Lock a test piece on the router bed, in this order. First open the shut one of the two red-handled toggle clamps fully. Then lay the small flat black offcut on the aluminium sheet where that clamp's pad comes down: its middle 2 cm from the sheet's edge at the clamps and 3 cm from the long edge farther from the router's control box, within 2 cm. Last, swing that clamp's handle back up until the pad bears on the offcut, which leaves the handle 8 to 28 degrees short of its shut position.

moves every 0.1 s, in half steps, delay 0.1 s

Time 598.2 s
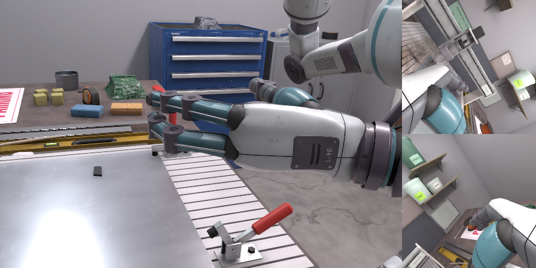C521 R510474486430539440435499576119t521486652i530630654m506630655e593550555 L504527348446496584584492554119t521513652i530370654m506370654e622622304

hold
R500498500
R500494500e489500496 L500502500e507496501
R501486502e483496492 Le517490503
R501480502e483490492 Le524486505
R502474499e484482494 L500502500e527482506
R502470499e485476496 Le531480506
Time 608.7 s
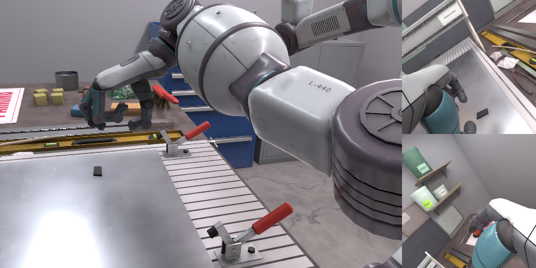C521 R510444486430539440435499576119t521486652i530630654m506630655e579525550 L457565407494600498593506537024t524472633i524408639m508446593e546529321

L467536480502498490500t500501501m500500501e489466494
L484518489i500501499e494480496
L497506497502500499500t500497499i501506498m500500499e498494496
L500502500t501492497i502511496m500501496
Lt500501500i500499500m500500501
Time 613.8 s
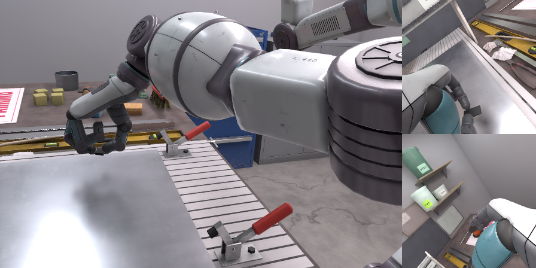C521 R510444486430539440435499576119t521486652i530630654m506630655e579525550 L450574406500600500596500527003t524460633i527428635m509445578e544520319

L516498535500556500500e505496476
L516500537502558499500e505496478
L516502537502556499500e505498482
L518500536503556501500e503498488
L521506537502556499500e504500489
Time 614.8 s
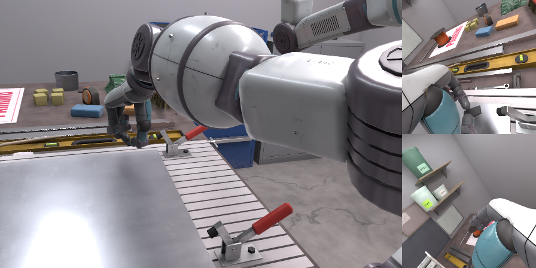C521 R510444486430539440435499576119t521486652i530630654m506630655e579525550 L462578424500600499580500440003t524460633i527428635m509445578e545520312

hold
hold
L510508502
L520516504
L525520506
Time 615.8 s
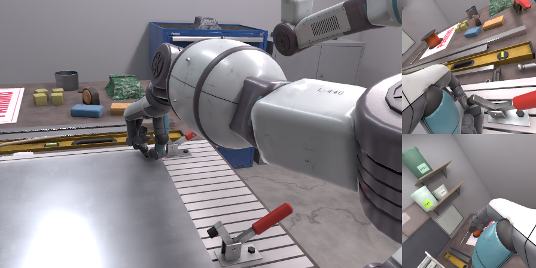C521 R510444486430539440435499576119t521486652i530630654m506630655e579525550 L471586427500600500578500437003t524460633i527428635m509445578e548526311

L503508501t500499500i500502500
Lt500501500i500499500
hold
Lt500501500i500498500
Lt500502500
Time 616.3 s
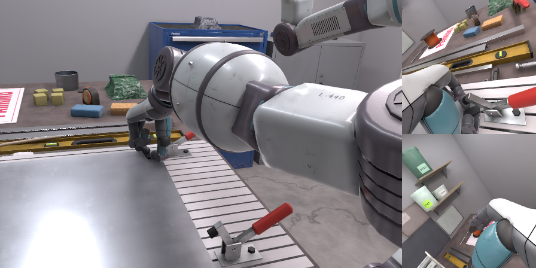C521 R511444486430539440435499576119t521486652i530630654m506630655e579525550 L472586427500600500578500437004t524461633i527428635m509445578e548527311

Lt500504500i499495501
Lt500508501i498489501m500501504
Lt501510501i498485501m500500507
Lt501510501i498485501m500500507
Lt501507501i499489501m500500508
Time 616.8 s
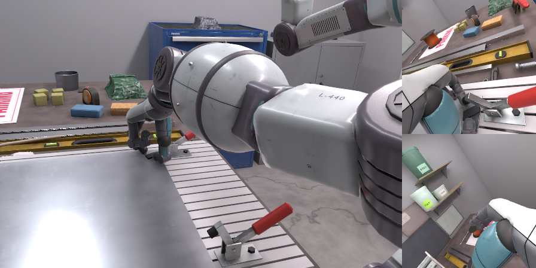C521 R511444486430539440435499576119t521486652i530630654m506630655e579525550 L472586428500600500578500437018t524469633i526417634m509445584e548527311

Lt500502500i499496501m500501508
Lt500499500i500501501
Lt500496499i500504500m500500501
Lt500494499i501506499m500500496
Li501505499
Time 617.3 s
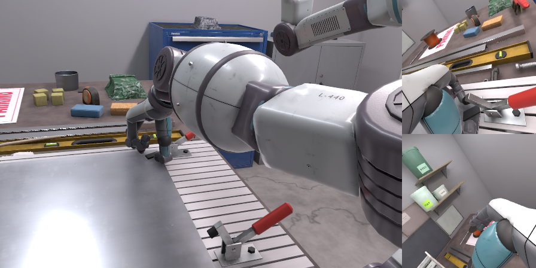C521 R511444486430539440435499576119t521486652i530630654m506630655e579525550 L472586428500600500578500437019t524470633i525415634m509446590e548527311

Lt500496500i500504500m500500496
Lt500497500m500500496
Li500502500m500500496
Lt500498499i500502500m500500496
Lt500499500i500500501m500500496
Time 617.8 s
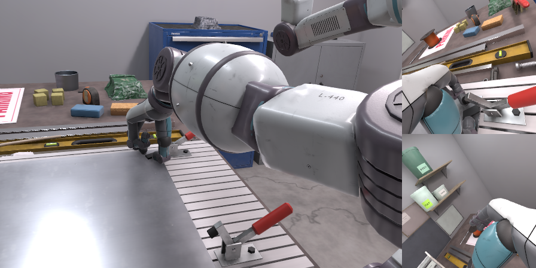C521 R511444486430539440435499576119t521486652i530630654m506630655e579525550 L472587427500600500578500437012t524465632i526419633m509446584e548527311

Lt500501500i500499501m500499497
Lt500504501i499496502m500500508
Lt500504501i499495502m500498509
Li499494502m500500508
L497502499i499494503m500500505
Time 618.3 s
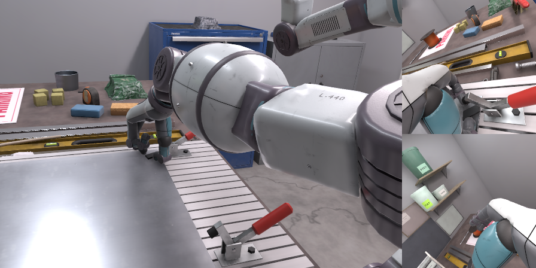C521 R511444486430539440435499576119t521486652i530630654m506630655e579525550 L472586427500600500578500437016t524468633i526417634m509445590e548527311

L492490497t500501501
L484474494e491476500
L480452494i500499500e488464499
L480432494501498502500t500502500i500500499e488460497
L489416496501494506500t500506500i500497499e491462489
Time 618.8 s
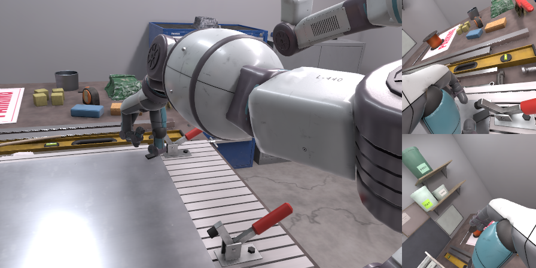C521 R510444486430539440435499576119t521486652i530630654m506630655e579525550 L468577426500600500578501437020t524469634i525413636m509445593e546521310

L501404497503486512500t500508502i499494501e494464481
L520402504505478522500t498510507i498492506e500474476
L538408511506472528500t497510512i497492511e503488481
L565430523508466532500t497509515i497490516e505510496
L585450532509462535500t499508512i499495511e505530515
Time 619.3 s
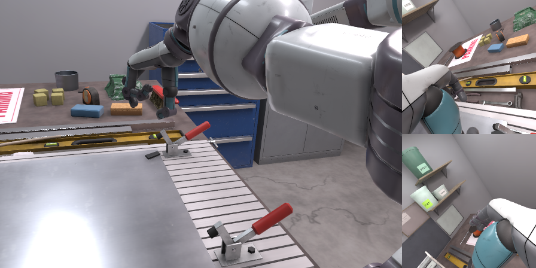C521 R510444486430539440434499576119t521486652i530630654m506630655e579525550 L472555427482598503586517452038t522482643i522402645m509445593e546515306

L597464540508460538500t502505507e500542539
L601472545508460538500i500498502e494546564
L602476546508460538500e490544586
L601484545508460538500t501501500e493544602
L590502539507462536500t498501500e509570608
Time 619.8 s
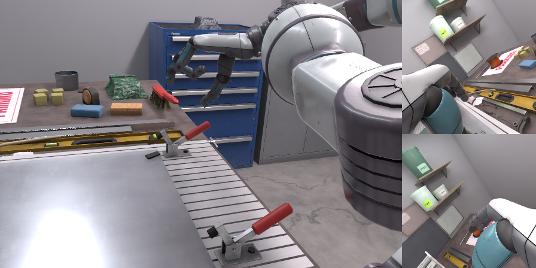C521 R510444486430539440435499576119t521486652i530630654m506630655e579525550 L496545438449586500586550487048t523488653i521395655m509445593e546525317

L572524534507466530500t498501500e530598601
L547554523505474522500e551614574
L525572513503482516500e562612545
L513572505500488511500e560596526
R499500498 L508556503499492507500e550572515
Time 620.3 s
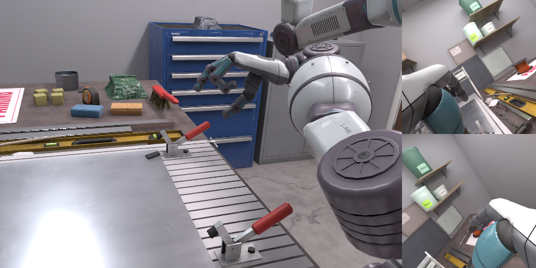C521 R510444486430539440435499576119t521486652i530630654m506630655e579525550 L509557443433573491573568510049t522489653i521395655m509445593e558554338

L503530503e530540508
L501512502
hold
R500500500
L497502499
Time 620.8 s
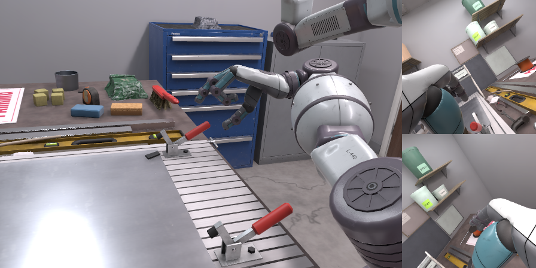C521 R510444486430539440435499576119t521486652i530630654m506630655e579525550 L510561444432572489571569511049t522489653i521395655m509445593e562559339

L482510495e515518493
L466518489e531536491
L456524485e543548489
L451520484501500502500e534534489
L457504487
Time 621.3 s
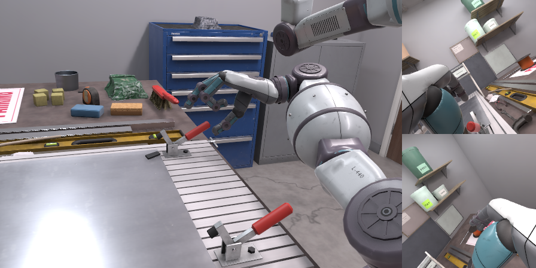C521 R510444486430539440435499576119t521486652i530630654m506630655e579525550 L501565441432572489572569511049t522489653i521395655m509445593e569567337

L465482490
L469466490501500497500
L468458488e478476495
L471462489501500497500e469464490
L474470490501500497500t499497500e473466488
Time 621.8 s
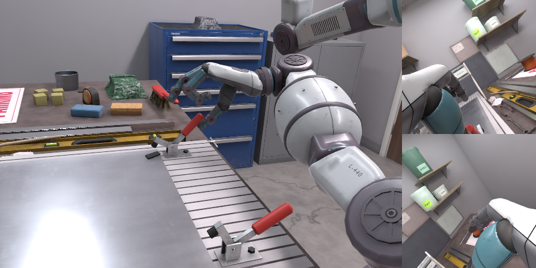C521 R510444486430539440435499576119t521486652i530630654m506630655e579525550 L492558438433573489572568512051t522491653i521395655m509445593e564562335

L476478491t499497500
L480482494t499496500
L482486495499500498500
L482488495t500496500
Lt500493500
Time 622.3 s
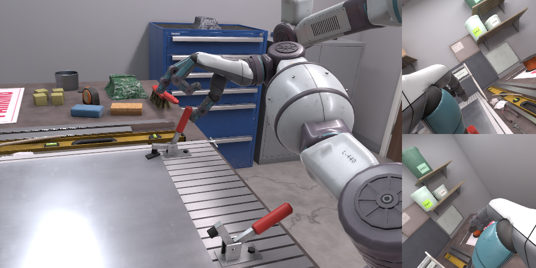C521 R511444486430539440435499576119t521486652i530630654m506630655e579525550 L488554436434575489574566512054t521495653i521395655m509445593e562559335

Lt499489500
Lt499487501
Lt499485500
L497498499t499484500
L510502502t499482500
L526506508t499486501i500495500e503506501
L539500513501502502500t499492501i500492500e502506505
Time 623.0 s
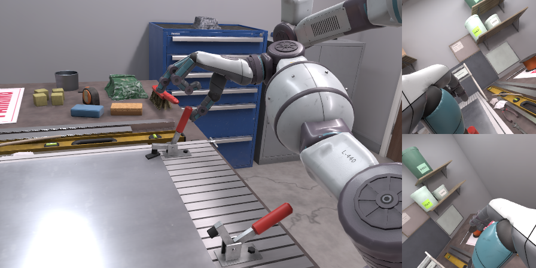C521 R510444486430539440435499576119t521486652i530630654m506630655e579525550 L489554437435575489574566512050t521491653i521395655m509445593e562559335

L544488515t499503501i500490500e501504513
L543462513t500513500i500492500e496496520
L538436511t501514500e485484526
L534424511t501511499e480476529
L531428510e481476531
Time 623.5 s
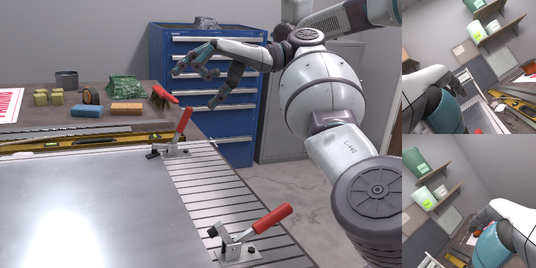C521 R510444486430539440435499576119t521486652i530630654m506630655e579525550 L500542441434574490573567512065t521499654i521382655m509445593e560557340

L523442507e485480524
L516460506e489484520
L508480503
hold
hold
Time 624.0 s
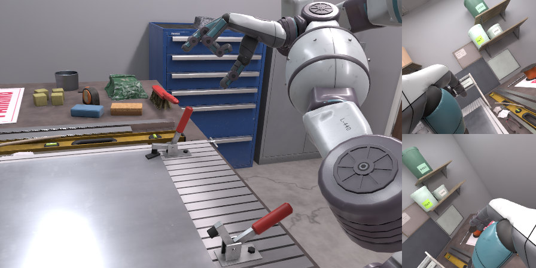C521 R510444486430539440435499576119t521486652i530630654m506630655e579525550 L504533442434574490574567512067t521502653i521382655m509445593e558554344

hold
hold
hold
hold
hold
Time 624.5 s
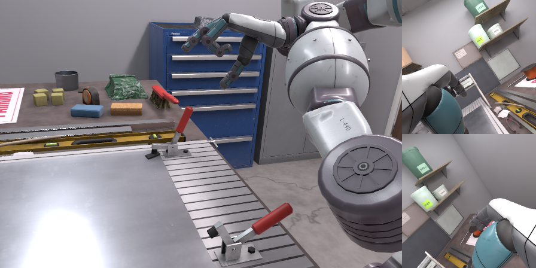C521 R510444486430539440435499576119t521486652i530630654m506630655e579525550 L504533442434574490574567512067t521502653i521382655m509445593e558554344

hold
hold
hold
hold
hold
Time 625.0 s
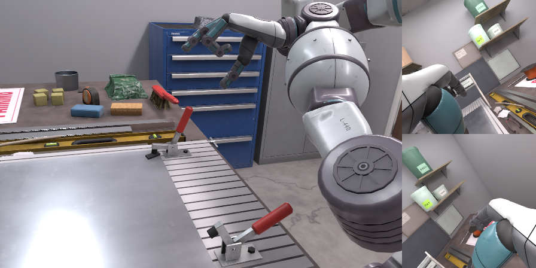C521 R510444486430539440435499576119t521486652i530630654m506630655e579525550 L504533442434574490574567512067t521502653i521382655m509445593e558554344

done
